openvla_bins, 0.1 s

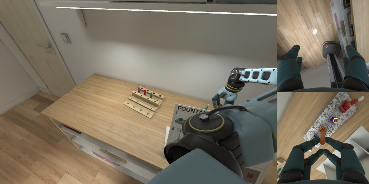R 487 87 646, 0 75 66, 35 62 -70, 9, tips 18 -13 130, 19 12 131, -19 7 131, -19 -5 131. L -477 167 255, 0 75 66, 70 -47 54, 112, tips 19 66 131, 19 -66 131, -19 -66 131, -19 66 131. Base. Head -46 41. Camera 634, 0 -75 -66

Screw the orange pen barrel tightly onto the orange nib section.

128 126 130 128 160 156 0 128 128 128 128 128 128 128 128 128 128 128 128 128 128 128 128 128 128 255 128 128 128 128 128 128 128 128 128 128 128 128 128 128 128 128 128
